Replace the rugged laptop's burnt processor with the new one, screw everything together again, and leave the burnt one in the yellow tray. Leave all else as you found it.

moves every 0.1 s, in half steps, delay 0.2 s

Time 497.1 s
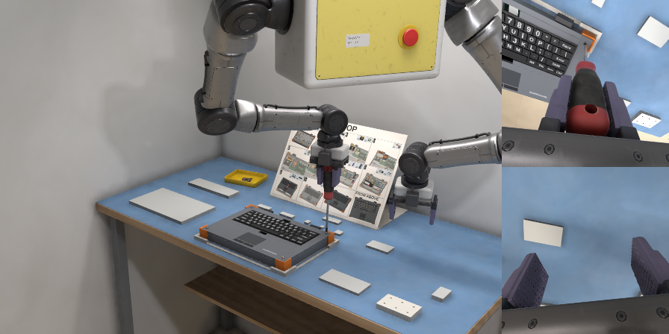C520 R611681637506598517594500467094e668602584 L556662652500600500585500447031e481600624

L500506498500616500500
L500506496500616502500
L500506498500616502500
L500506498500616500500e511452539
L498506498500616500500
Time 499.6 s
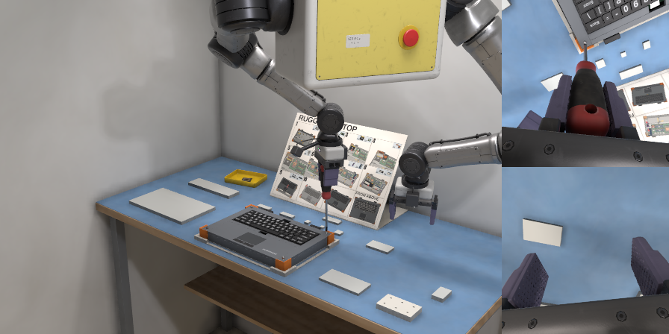C520 R611681637506598517594500467094e668602584 L555660652500600500472500596031e491563651

L502496498500380500500
L504496500500380500500
L502496500500378500500
L502498500502378500500
L502500500502378500500
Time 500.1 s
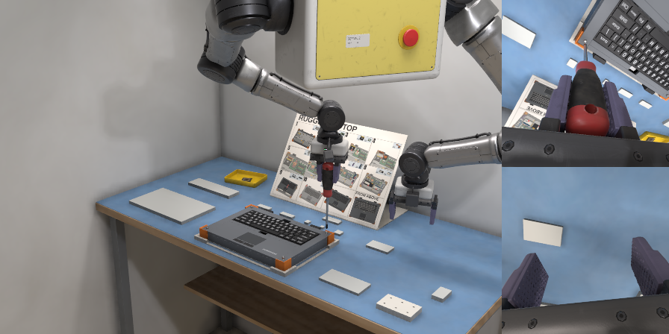C520 R611681637506598517594500467094e668602584 L555658651500600500402500520031e484573646

L502500500500378500500e490542469
L502500500500378500500
L502500502500378500500
L502502502500378500500
L500500502502378500500
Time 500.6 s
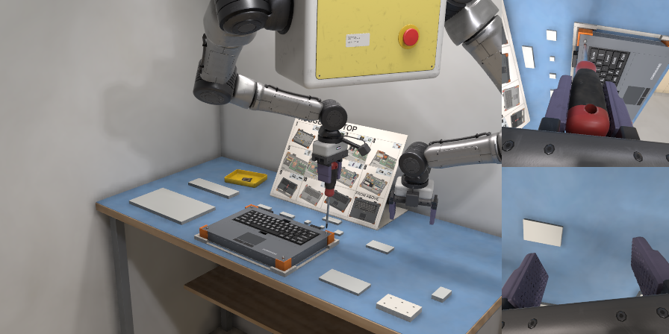C520 R611681637506598517594500467094e668602584 L556658651500600500439500420031e480585638

L500500502502380500500
L500500502500378500500e503542459
L500500502500378500500
L498500502502378500500
L498502500502380500500
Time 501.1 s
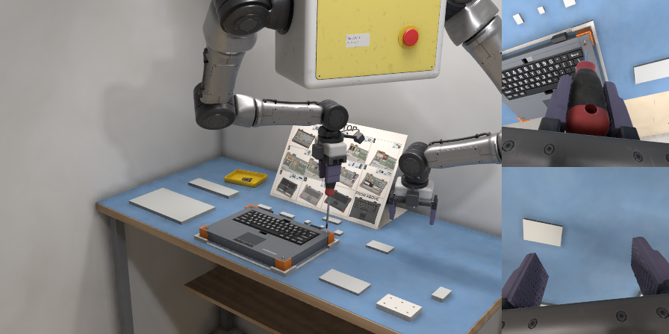C520 R611681637506598517594500467094e668602584 L556658652500600500546500411031e480597626

L498502500500378500500
L500500500500378500500e522538451
L498500500500380500500
L498498500502380500500
L500500498502380500500
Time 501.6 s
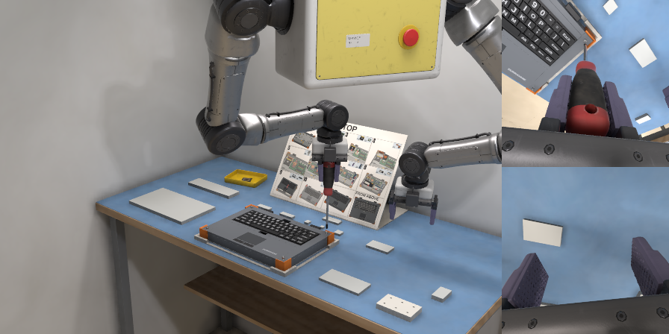C520 R611681637506598517594500467094e668602584 L555658652500600500600500503031e484609613

L500500498500378500500e542530445
L500504498500378500500
L500504498500378502500
L500506496500380502500e556520445
L500506498502388502500
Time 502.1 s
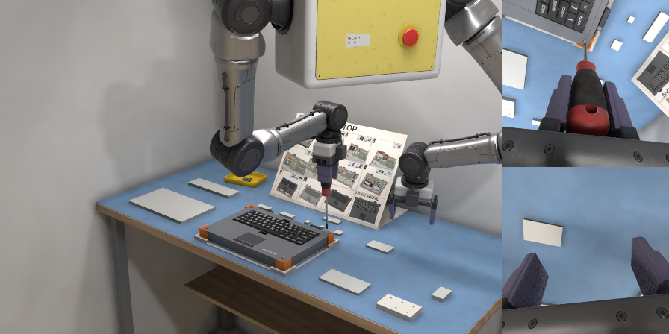C520 R611681637506598517594500467094e668602584 L555659652500600500540500592031e494618598

L500504500502428500500
hold
hold
hold
L500508500500500500500
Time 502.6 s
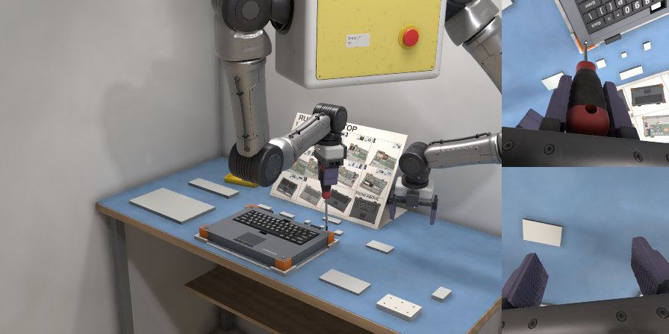C520 R611681637506598517594500467094e668602584 L555660652500600500476500597031e505621587

L500516498500502500500
L500514498500510500500
L500506500500524500500
L502504500498562500500e464492533
L504504502500600500500
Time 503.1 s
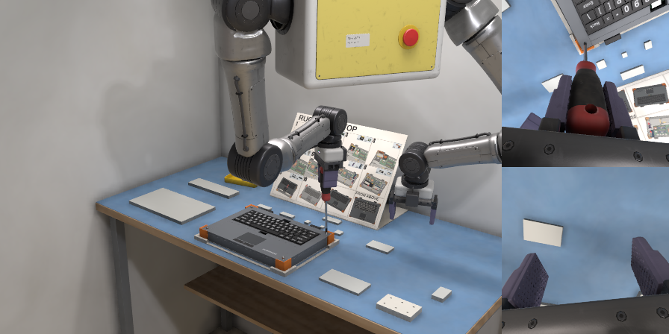C520 R611681637506598517594500467094e668602584 L555662652500600500481500598031e505621587

L502504500500620500500
L502504500500624500500e446478557
L502504500500624500500
L502504500498622500500
L502504498500622500500e461466559
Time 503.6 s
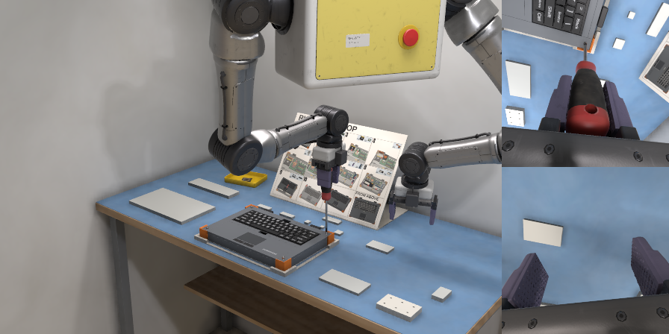C520 R611681637506598517594500467094e668602584 L555662652500600500568500573031e493617599

L502504498500624500500
L502504498498624500500
L502504498498622500500
L502504498498622500500e480456555
L500504498500624500500
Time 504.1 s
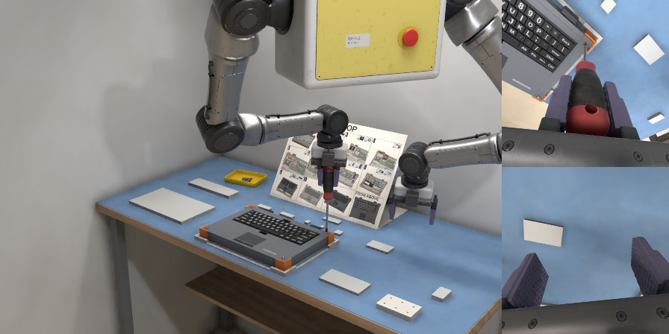C520 R611681637506598517594500467094e668602584 L556662652500600500595500470031e484608614

L500504496500624500500
L502504496500624502500
L502504498500622502500
L500504498500624502500e502452548
L498504498500624500500
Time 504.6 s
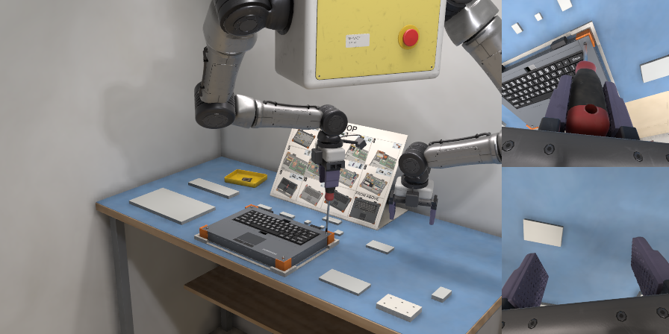C520 R611681637506598517594500467094e668602584 L556662652500600500514500401031e480597627

L498504498500622500500
L500504498502622502500
L500504498502622502500
L498504500500624500500
L498504500500624500500e520450534
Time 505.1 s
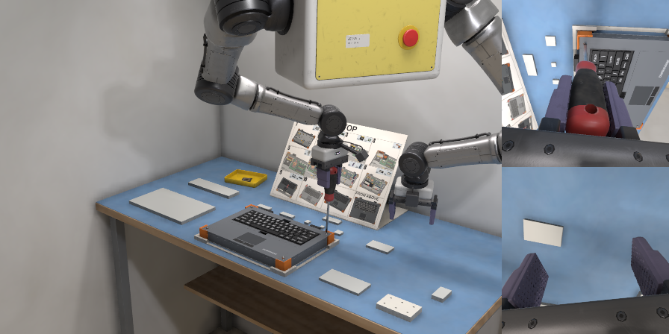C520 R611681637506598517594500467094e668602584 L556662651500600500417500444031e481585638

L500504500502624500500
L500504500502624500500
L500504500502622500500
L500504500502622500500
L500504500502622500500
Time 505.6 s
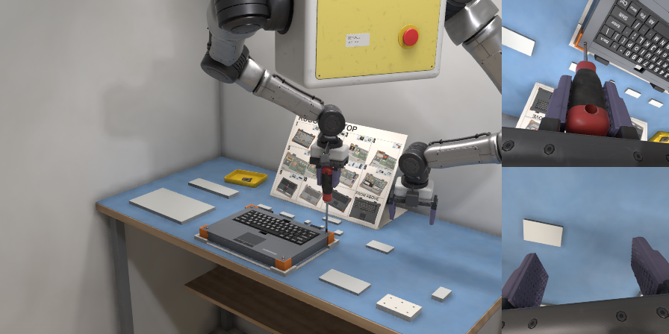C520 R611681637506598517594500467094e668602584 L555662652500600499414500551031e486573647

L500504502500616500500
L500504500500574500500
L500504500502528500500
hold
hold
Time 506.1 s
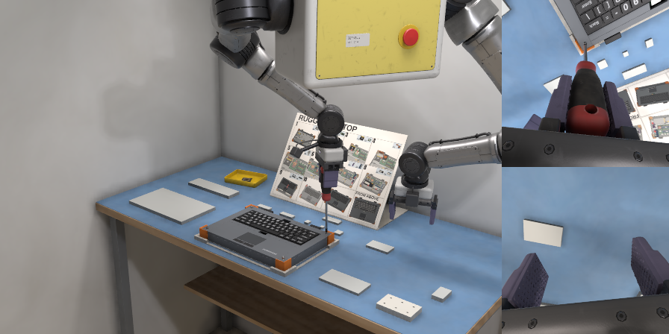C520 R611681637506598517594500467094e668602584 L555662652499600500484500599031e492564651

L500494500500492498500
L498486500502478498500
L500486498502440500500e484504498
L502492498500402500500e465540480
L502494498500382500500e458562467
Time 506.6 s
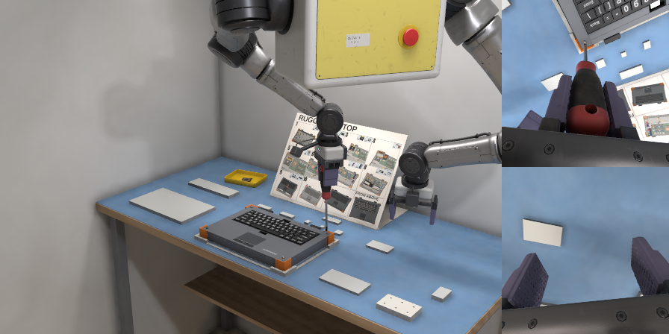C520 R611681637506598517594500467094e668602584 L555660652500600500472500596031e491563651

L500496496500378500500
L502496500502378500500
L504496500502378500500
L502498500500378500500
L502500500500380500500
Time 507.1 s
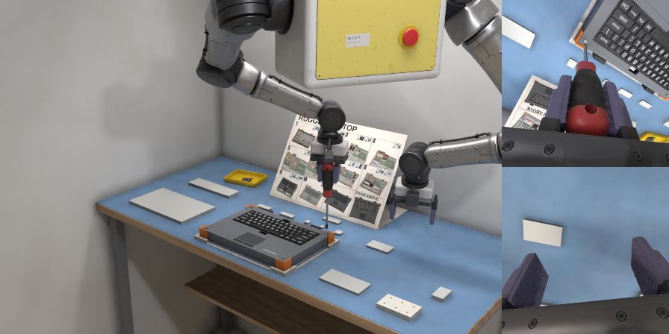C520 R611681637506598517594500467094e668602584 L555659651500600500402500520031e483575645

L502500502500378500500
L504500500502378500500
L502500500502378500500e496544464
L502500502502378500500
L500500504500378500500
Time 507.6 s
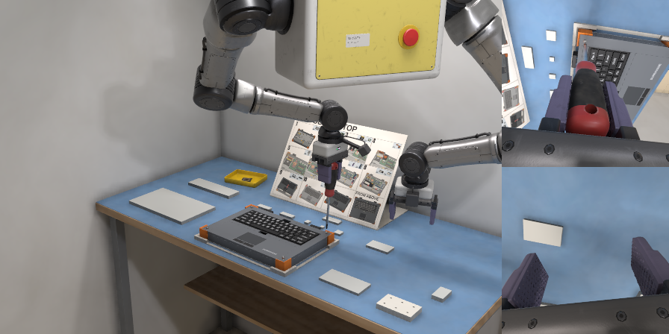C520 R611681637506598517594500467094e668602584 L556658651500600500439500420031e480588635

L500502502500378500500
L498500502502378500500
L498500502502380500500
L498500502500382500500e513538456
L498500500500382500500e512528464
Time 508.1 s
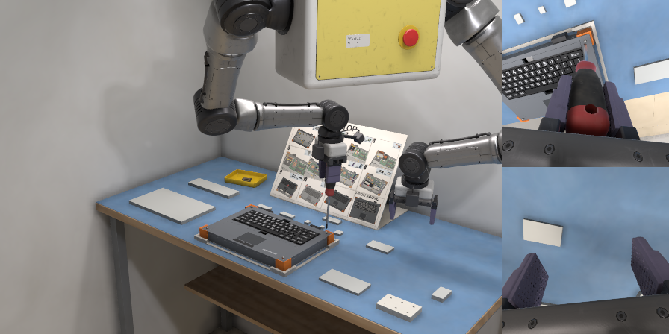C520 R611681637506598517594500467094e668602584 L556658652500600500546500411031e480600624

L500500500502382500500
L500500500502380500500
L500500498500380500500e528536448
L498500500500378500500
L498500500502378500500
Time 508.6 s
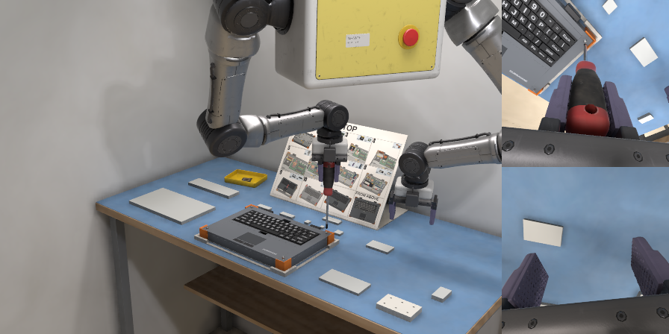C520 R611681637506598517594500467094e668602584 L555658652500600500600500501031e485610611

L498502498502378500500e541530443
L500502496500378500500
L500504498500380500500
L500506498500380502500
L500506498500384502500
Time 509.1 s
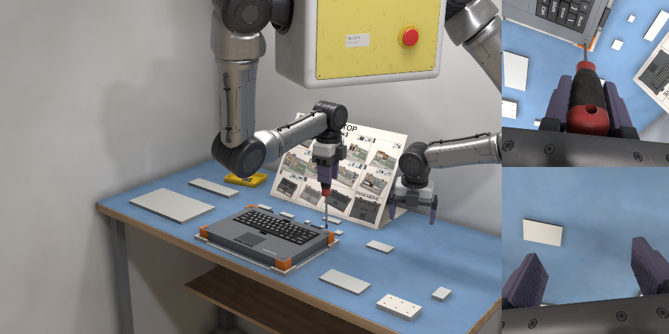C520 R611681637506598517594500467094e668602584 L555659652500600500542500591031e495618596

L502504498502422500500
hold
hold
L500500502500500500500
hold
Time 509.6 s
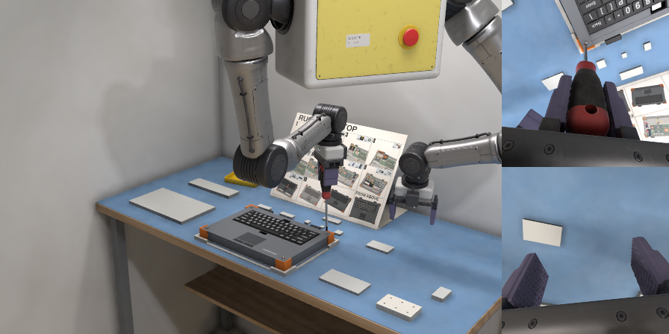C520 R611681637506598517594500467094e668602584 L555660651500600500476500597031e508621585

hold
L500506500
L500514500500502500500
L500514500500510500500
L500508500500522500500
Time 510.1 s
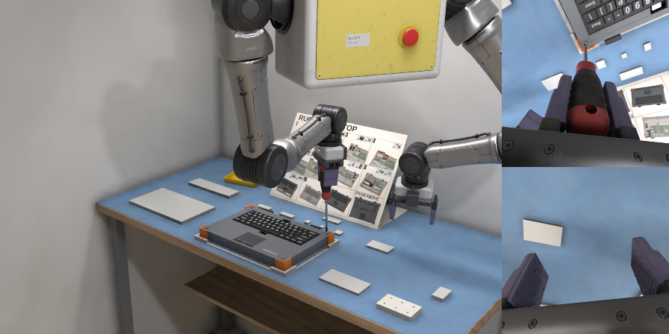C520 R611681637506598517594500467094e668602584 L555661652500600500476500597031e508621585

L502504500498558500500
L502504500500598500500e449492544
L502504500500618500500
L502504500500622498500
L502504500500624500500e445476559
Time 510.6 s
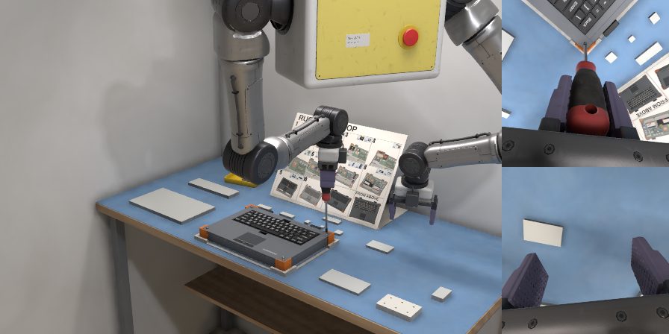C520 R611681637506598517594500467094e668602584 L555662652500600500528500596031e502620590

L502504500498624500500
L502504500498622500500
L502504498500622500500
L502504498500622500500e465464557
L502504498498624500500
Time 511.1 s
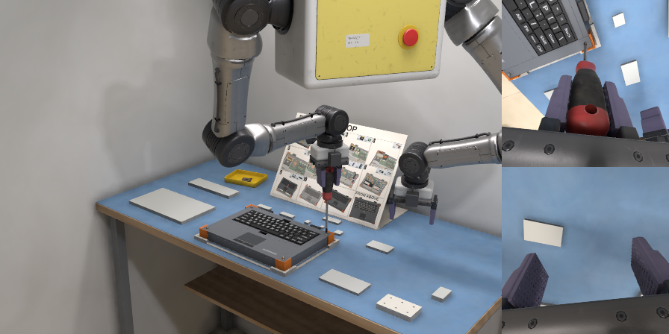C520 R611681637506598517594500467094e668602584 L555662652500600500599500517031e489614605

L500504498498624500500
L500504496500622500500
L500504496500622500500e484456552
L500504498500622500500
L500504498500624502500
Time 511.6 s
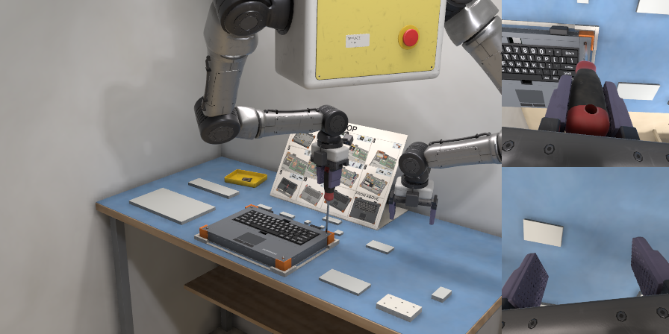C520 R611681637506598517594500467094e668602584 L556662652500600500558500418031e482604619

L500504498500624502500
L500504498500622502500
L500504498500622500500e504452546
L498504498500622500500
L500504498500624500500
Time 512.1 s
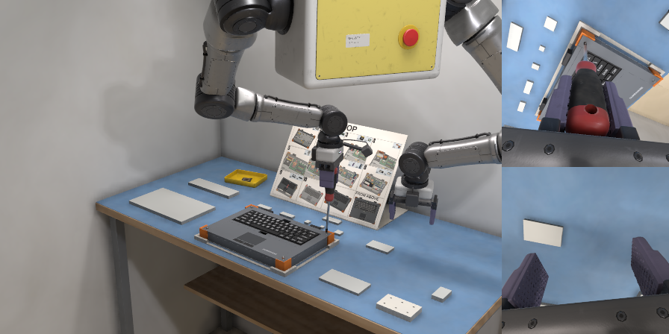C520 R611681637506598517594500467094e668602584 L556662652500600500451500413031e480592632

L500504498502624500500
L500504498502622500500
L500504500502622500500
L500504500500622500500
L500504500502622500500
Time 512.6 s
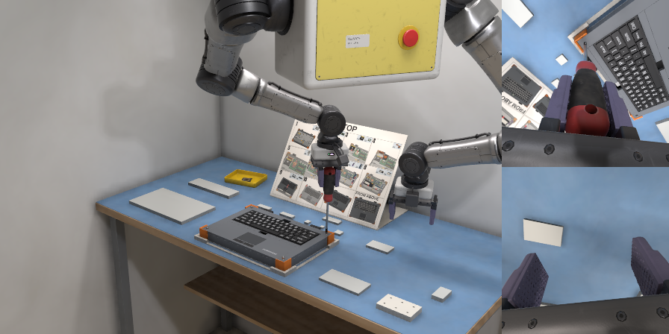C520 R611681637506598517594500467094e668603584 L555662651500600499400500506031e483580642

L500504500502622500500e527454527
L500504500502624500500
L500504502500618500500
L500504500500576500500
L500504500502532500500
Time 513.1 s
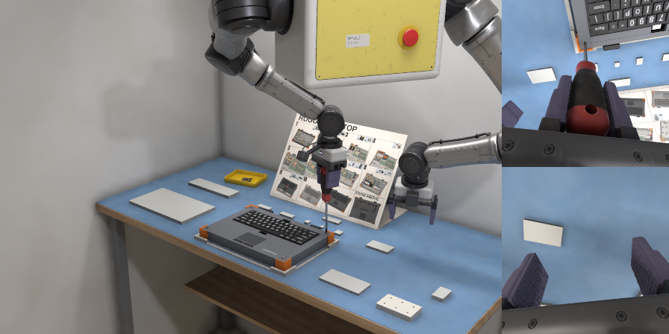C520 R611681637506598517594500467094e668602584 L555662652500600499462500592031e489568649

hold
hold
L500494500500492500500
L498486500502476500500
L500486498502438500500
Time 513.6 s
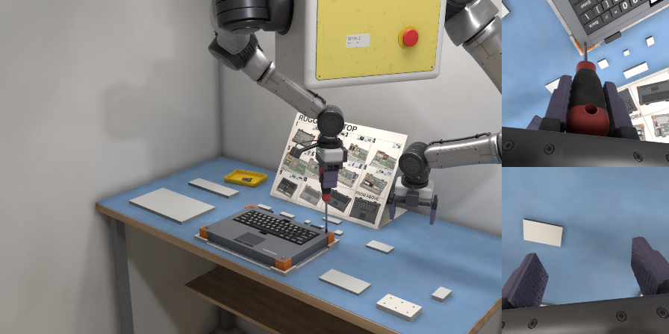C520 R611681637506598517594500467094e668602584 L555662652499600500485500599031e491565651

L500492498500400498500
L502496498500382498500
L502494498500380500500
L502494498500380500500
L502496498500378500500
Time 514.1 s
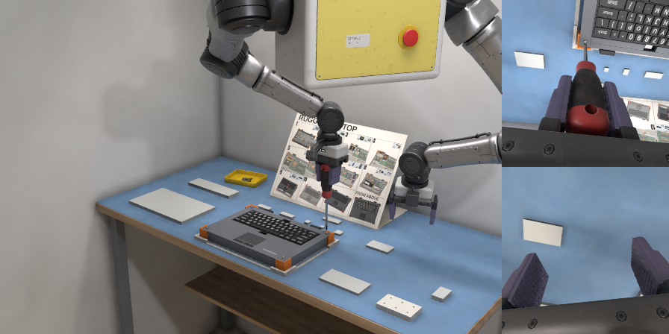C520 R611681637506598517594500467094e668602584 L555659651500600500421500561031e486570648

L502498500502378500500e485540474
L504500502502378500500
L502500502500378500500
L502502500500378500500
L502500500500378500500
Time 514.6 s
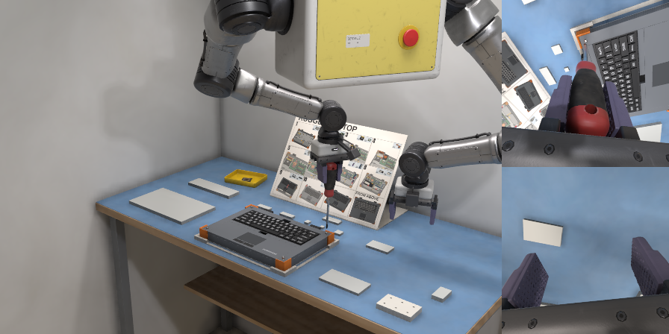C520 R611681637506598517594500467094e668602584 L556659651500600500411500455031e481581641

L500500502500378500500
L500500504502378500500e499542462
L500502502502378500500
L500500502500378500500
L500500500500378500500
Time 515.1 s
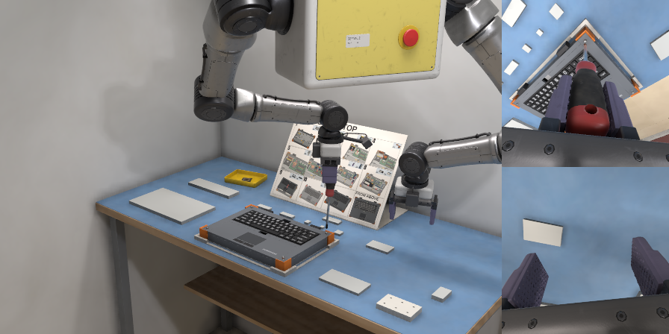C520 R611681637506598517594500467094e668602584 L556659652500600500502500400031e479594630

L498500502500380500500
L498500502502380500500e514540452
L498500500502378500500
L500500500502378500500
L498500498500378500500e528536446
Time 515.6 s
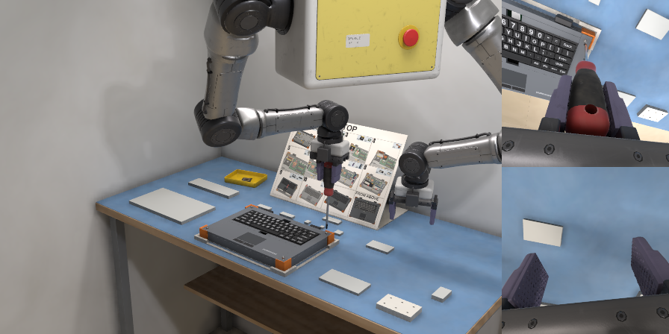C520 R611681637506598517594500467094e668602584 L556659652500600500591500459031e482605617

L498500500500380500500
L498500500500380500500
L500502498500378500500
L500502496502378500500e546526444
L500504498502380502500
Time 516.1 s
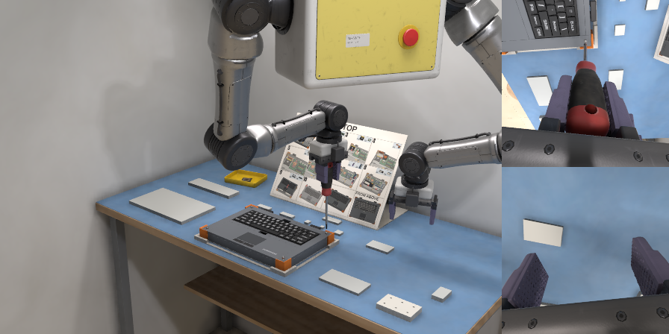C520 R611681637506598517594500467094e668602584 L555659652500600499576500565031e490615603

L500506498500380502500
L502508496500386500500e558514449
L502504498502428500500
hold
hold
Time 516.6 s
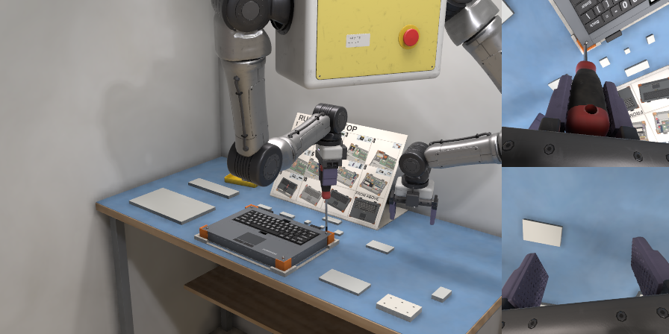C520 R611681637506598517594500467094e668602584 L555660651500600500480500598031e505621588

L500500500
L500502500
L500508500
L500514500
L500512500500510500500
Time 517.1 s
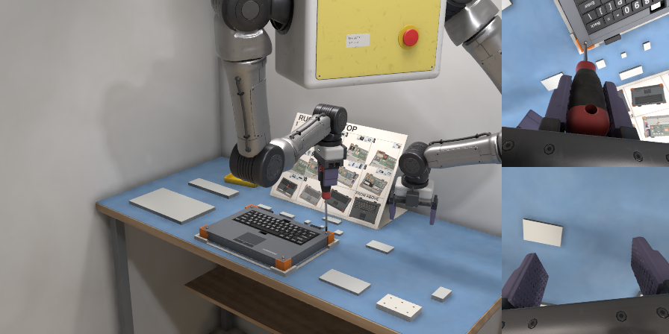C520 R611681637506598517594500467094e668602584 L555661652500600500476500597031e506621586

L500506500498526500500
L502504500498562500500
L502504500500600500500e449490546
L502504500500618500500
L502504500500622500500
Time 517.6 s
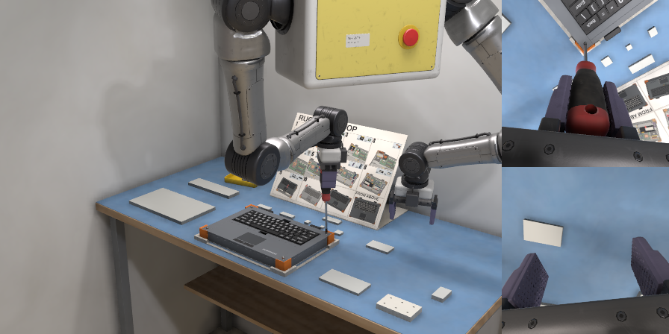C520 R611681637506598517594500467094e668602584 L555662652500600500508500600031e503621589

L502504500500624500500e449472559
L502504500498624500500
L502504498498622500500
L502504498500622500500e465466557
L502504498500624500500
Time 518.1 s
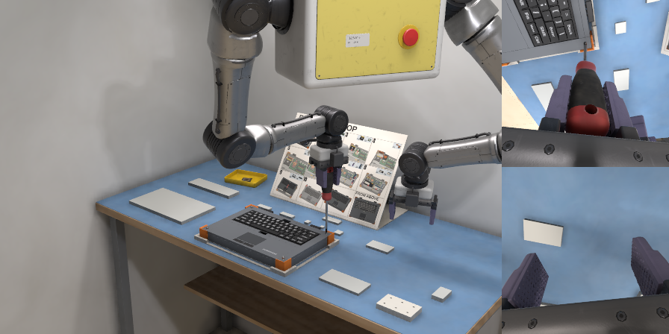C520 R611681637506598517594500467094e668602584 L555662652500600500593500536031e490615604

L502504498498624500500
L502504498500622500500
L500504496500622500500e482456555
L500504498500622500500
L502504498500624502500
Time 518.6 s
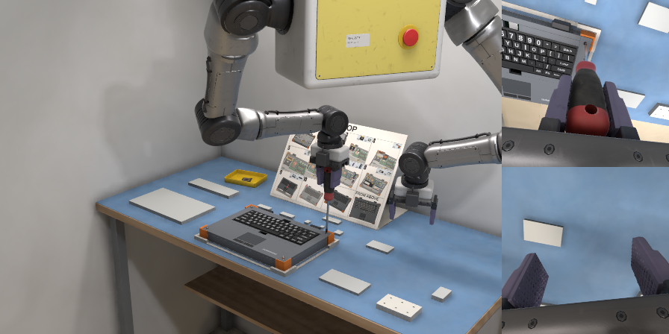C520 R611681637506598517594500467094e668602584 L556662652500600500573500432031e482605618

L502504498500622502500
L500504498500622500500
L498504498500624500500
L500504496500622500500e505452544
L500504498502622502500
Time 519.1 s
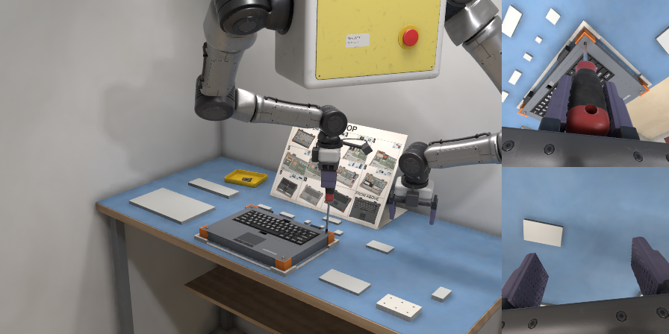C520 R611681637506598517594500467094e668602584 L556662652500600499470500405031e480593631

L500504498502622502500
L498504498500622500500
L498504500500624500500
L500506500502622500500
L500506500502624500500
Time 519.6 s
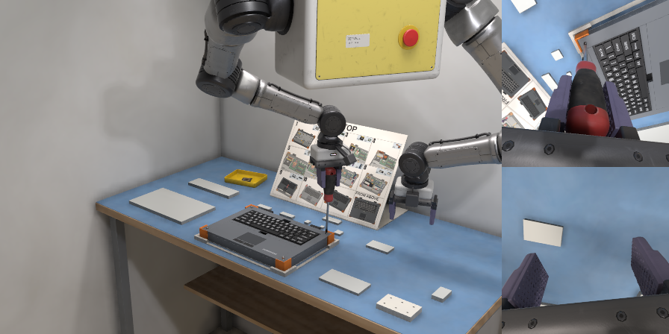C520 R611681637506598517594500467094e668602584 L555662652500600499401500485031e482581641

L500506500502622500500e528454529
L500506500502622500500
L500506500502622500500
L500506500502614500500
L500506500502574500500
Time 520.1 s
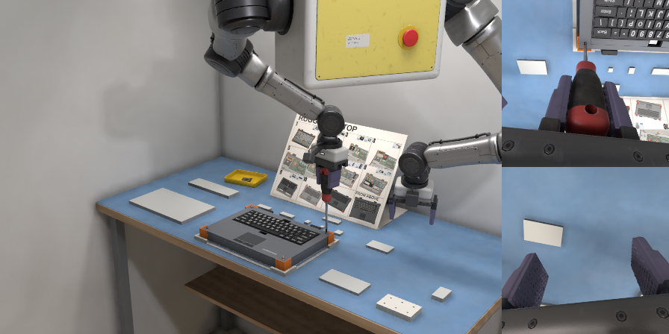C520 R611681637506598517594500467094e668603584 L555662652500600499444500583031e489569649

hold
hold
hold
L500496500500492500500
L500486500502480500500
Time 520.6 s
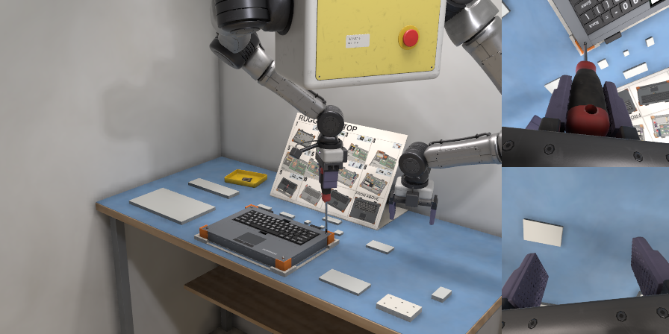C520 R611681637506598517594500467094e668603584 L555662652500600500484500599031e492564651

L500484498502446500500
L500490498500412498500
L500496498500396498500
L502496498500394500500
L502494498500394500500
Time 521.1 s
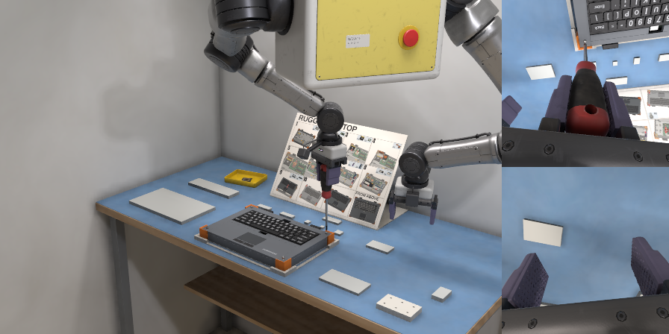C520 R611681637506598517594500467094e668602584 L555660652500600500441500580031e488566650

L502496498500392500500
L502498500500394500500e485534480
L502500500500394500500
L502500500502392500500
L502500500502392500500
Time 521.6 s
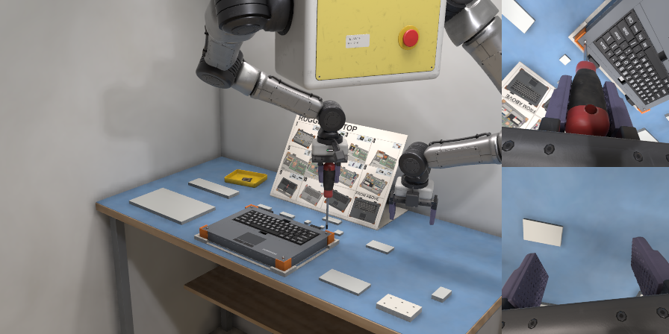C520 R611681637506598517594500467094e668603584 L555659651500600500400500495031e483576645

L502500502500394500500
L502500502500394500500
L500504502500394500500
L500506502500392500500e500538466
L500508502500392500500
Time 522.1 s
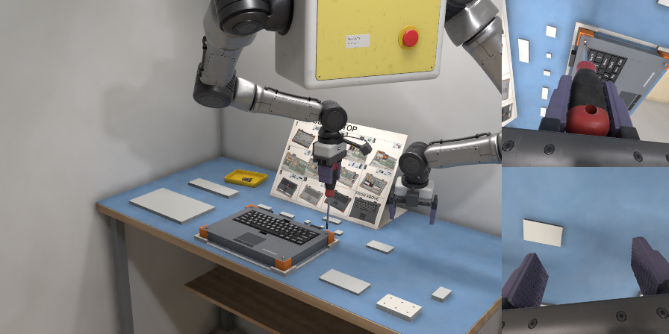C520 R611681637506598517594500467094e668603584 L556659651500600500449500414031e480587637

L500506502502402500500
L500506500500438500500
L500502500500476500500
hold
hold
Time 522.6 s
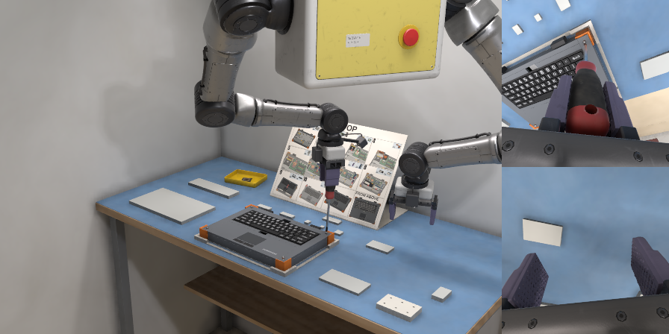C520 R611681637506598517594500467094e668602584 L556661652500600500524500403031e480596628

L500508500
L500514500500502500500
L502512500500510500500
L500506498500524500500
L500506498500558500500
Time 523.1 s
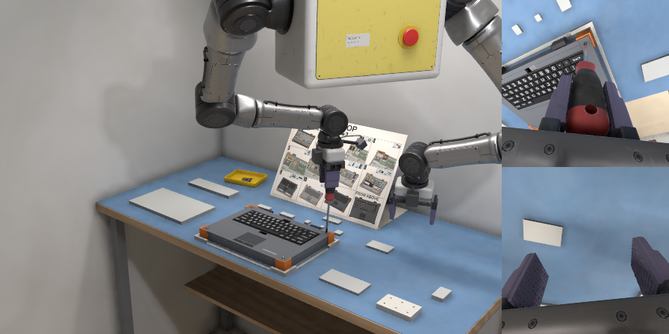C520 R611681637506598517594500467094e668602584 L556662652500600500523500403031e480597627

L498506498500592500500
L498506498500608500500e501458540
L498506498500610500500
L498506498500612500500
L498506498500612500500
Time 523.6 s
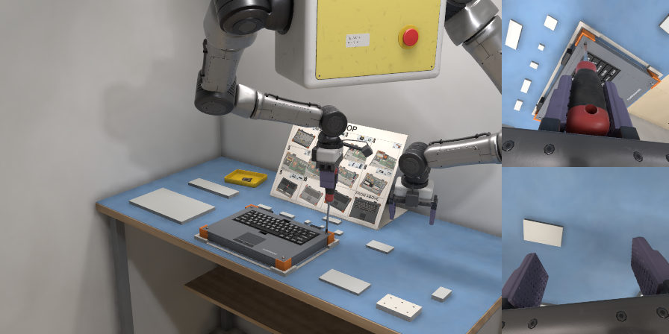C520 R611681637506598517594500467094e668602584 L556662652500600500456500410031e480590633

L498506498502612500500
L500506498502612500500
L500506500502612500500
L500506500500604500500
L498506500502568500500e514472518
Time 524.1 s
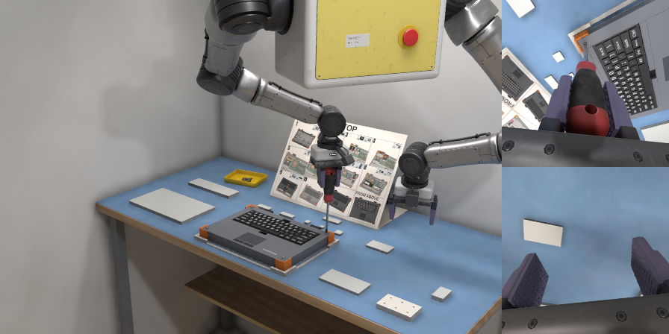C520 R611681637506598517594500467094e668602584 L555662651500600499400500491031e483580642

L500506500502528500500
hold
hold
L500490500502494498500
L498476498502480498500
